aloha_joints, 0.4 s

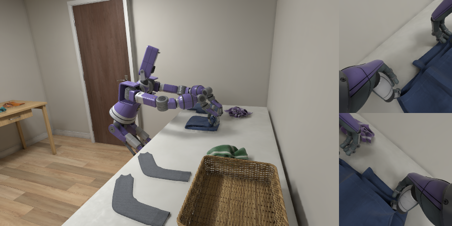R joints 114 17 -70 50 58 -66 23, 739 -114 819, -9 -2 -100, 99 14 -9, 8, tips 16 40 122, 21 62 124, 4 63 124, -13 62 122. L joints 112 15 -65 49 54 -68 23, 739 102 820, -9 1 -100, -99 14 9, 13, tips 16 -36 122, 21 -64 124, 4 -65 124, -12 -63 122. Torso joints 289. Base. Camera 966 -1629 1393, -34 89 -30, 94 34 -5
[1.953, 0.259, -1.129, 0.853, 0.936, -1.184, 0.407, 0.14, 0.016, -0.036, 0.122, 0.021, -0.064, 0.124, 0.004, -0.065, 0.124, -0.012, -0.063, 0.122, 1.982, 0.300, -1.218, 0.864, 1.020, -1.146, 0.406, 0.08, 0.016, 0.040, 0.122, 0.021, 0.062, 0.124, 0.004, 0.063, 0.124, -0.013, 0.062, 0.122, 0.289, 0.000, 0.000, 0.000]

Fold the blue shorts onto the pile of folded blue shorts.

[1.937, 0.371, -1.111, 1.100, 0.856, -1.171, 0.532, 0.26, 0.015, -0.027, 0.124, 0.021, -0.067, 0.125, 0.004, -0.067, 0.125, -0.012, -0.067, 0.122, 1.978, 0.417, -1.198, 1.104, 0.936, -1.126, 0.532, 0.27, 0.015, 0.026, 0.125, 0.021, 0.066, 0.125, 0.004, 0.067, 0.125, -0.013, 0.067, 0.122, 0.289, 0.000, 0.000, 0.000]
